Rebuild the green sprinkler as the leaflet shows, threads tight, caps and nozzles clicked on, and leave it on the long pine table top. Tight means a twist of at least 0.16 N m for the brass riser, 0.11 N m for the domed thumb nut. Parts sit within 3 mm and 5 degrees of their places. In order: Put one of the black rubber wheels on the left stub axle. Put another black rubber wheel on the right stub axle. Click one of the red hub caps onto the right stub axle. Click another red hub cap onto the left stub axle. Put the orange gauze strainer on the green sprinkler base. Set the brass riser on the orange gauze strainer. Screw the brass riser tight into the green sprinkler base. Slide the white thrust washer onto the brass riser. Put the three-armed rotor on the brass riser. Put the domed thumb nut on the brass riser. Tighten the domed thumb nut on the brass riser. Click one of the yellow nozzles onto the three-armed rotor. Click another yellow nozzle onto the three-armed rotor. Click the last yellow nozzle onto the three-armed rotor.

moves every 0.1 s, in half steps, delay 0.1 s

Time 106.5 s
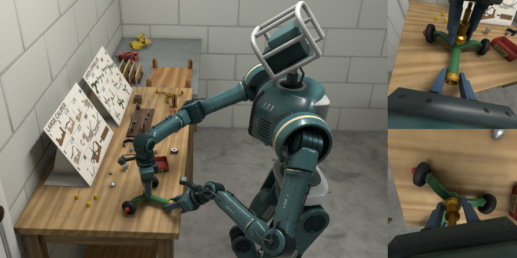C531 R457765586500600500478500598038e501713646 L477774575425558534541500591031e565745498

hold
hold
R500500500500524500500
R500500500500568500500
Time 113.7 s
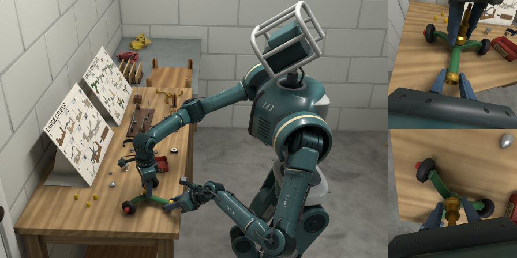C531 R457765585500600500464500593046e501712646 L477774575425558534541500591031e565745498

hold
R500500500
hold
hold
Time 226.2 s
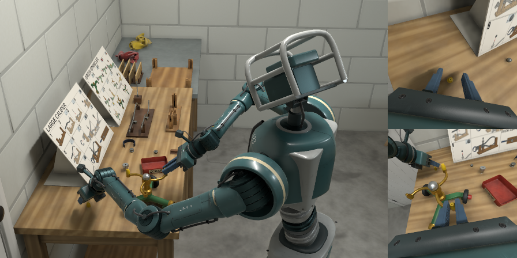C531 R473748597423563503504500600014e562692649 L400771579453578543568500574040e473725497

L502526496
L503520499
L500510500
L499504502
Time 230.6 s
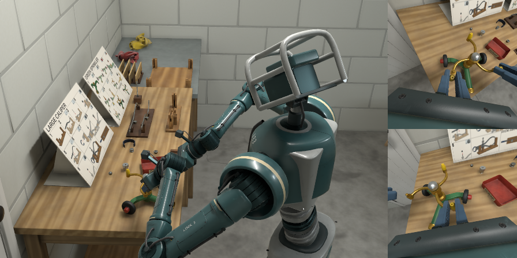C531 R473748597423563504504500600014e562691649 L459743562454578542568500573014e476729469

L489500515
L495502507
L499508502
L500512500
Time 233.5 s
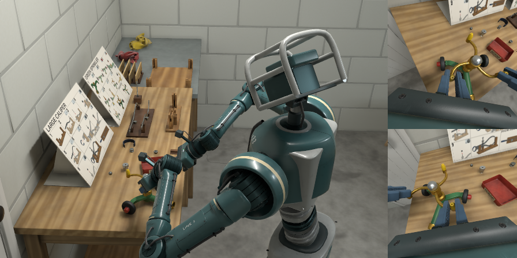C531 R473748597423563504505500600014e562691649 L456749566454578542568500573014e477730472

R499498502499492502522 L504506500500492500522e508514508
L504506500
R498500504
hold
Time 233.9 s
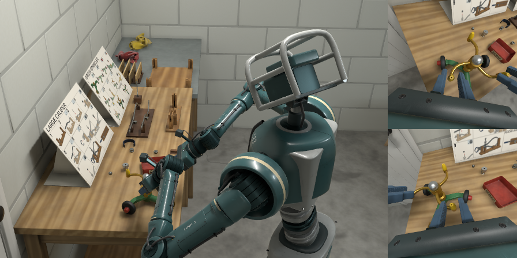C531 R472748597422563501501500600033e563691650 L457750566452578541565500576031e478732473

hold
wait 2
R500494500 L501492498
R503482499 L501482498
R508464501 L502466495
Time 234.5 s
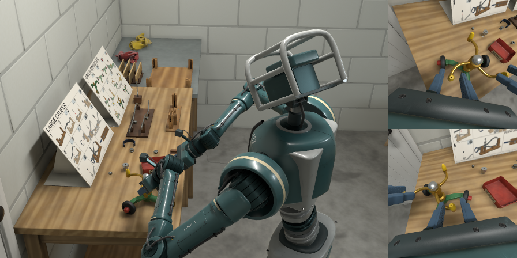C531 R472748598422563501501500600036e563691650 L457749566452578541565500576036e478732473

R514452508501502498500 L502452486502498501500
R527450523501508498500 L494448469501494503500
R539458541499514497500 L484454452501492503500
R551472562499520497500 L468470433503488503500
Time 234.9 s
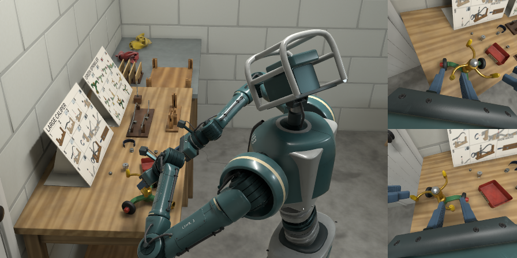C531 R476738600423563503504500600036e567684652 L457739562451577540564500577036e475728472

R559486579500526496500 L453484418504484506500
R563494589498530495500 L447490411504484506500e522476411
R564498592498530495500 L447492413504484506500
R564500592500530496500 L451492422504484506500
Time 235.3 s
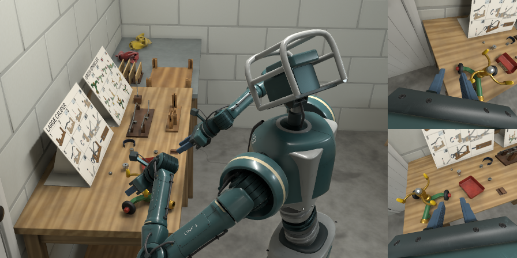C531 R489734616426566516522501597036e583681657 L447734545444574537555500583036e477723455

R564500592500532496500 L461494435502486505500
R564498592499532493500 L473496457501490503500
R563498589499530493500e575494498 L484498478
R557498580500526496500e568498495 L491500490499498502500
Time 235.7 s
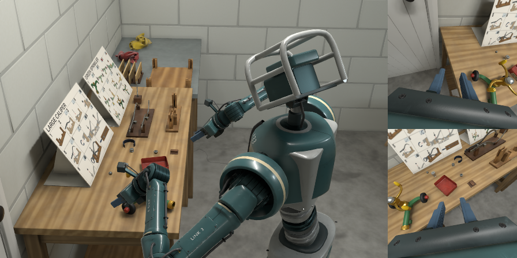C531 R504733637435569532545501589036e601682659 L439733530438571533546500589036e482716441

R548500565499522497500e552500492
R533500545499516497500e533500495 L501500498500500500500
R517500525501508498500
R509500510501504498500 L500502500
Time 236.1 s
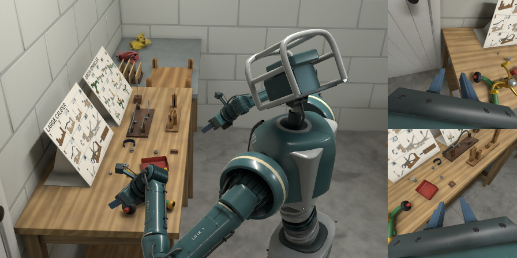C531 R514733651442570541559501581036e614681658 L438733529437571532546500589036e482714440

hold
hold
hold
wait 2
R497500501
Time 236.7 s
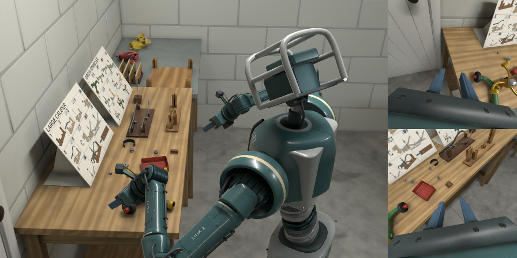C531 R515733652444571543560500580036e614681658 L438733529437571532546500589036e483714440

hold
hold
hold
hold
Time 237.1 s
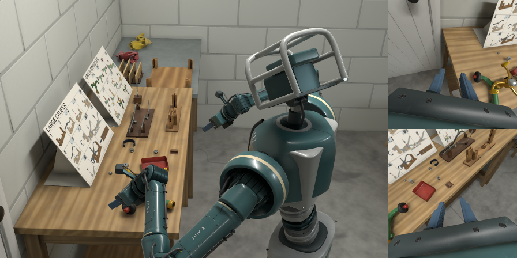C531 R515733653444571543560500580036e614681658 L438733529437571532546500589036e483714440

hold
hold
hold
hold
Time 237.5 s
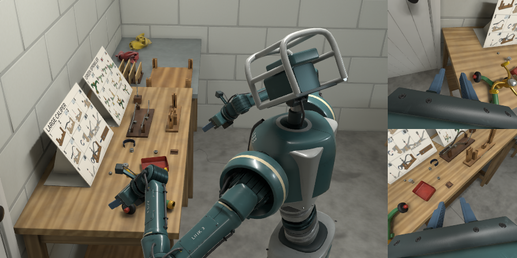C531 R515733653444571543560500580036e614681658 L438733529437571532546500589036e483714440

hold
hold
hold
hold
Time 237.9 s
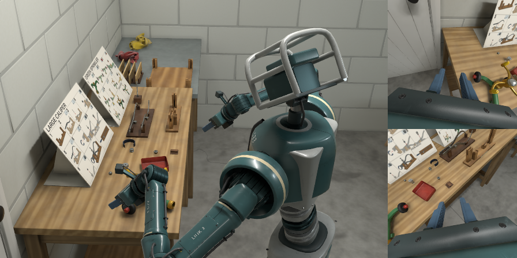C531 R515733653444571543560500580036e614681658 L438733529437571532546500589036e483714440

done
